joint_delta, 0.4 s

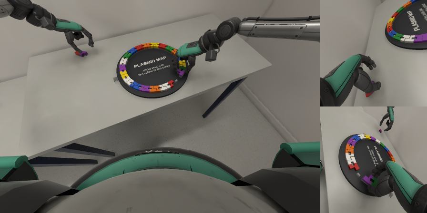R joints 103 54 -113 105 103 -36 -22, 488 -121 53, 1 0 -100, 45 89 1, 25, tips 15 27 124, 24 67 125, 6 67 125, -10 42 56, -22 42 51. L joints 102 49 -116 58 133 -46 -49, 636 344 70, 0 0 -100, -76 65 0, 48, tips 14 -16 124, 24 -78 125, 6 -78 125, -10 -40 66, -21 -39 60. Torso joints 274. Base. Head -2 58. Camera 107 -3 447, 44 -2 -90, -4 -100 0

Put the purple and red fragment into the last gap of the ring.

R499500500499500501499485t502521493i499490497m499490496r500500500l500500500 L445445495344510542575501t500500500i500500500r500500500l500500500 B500500500
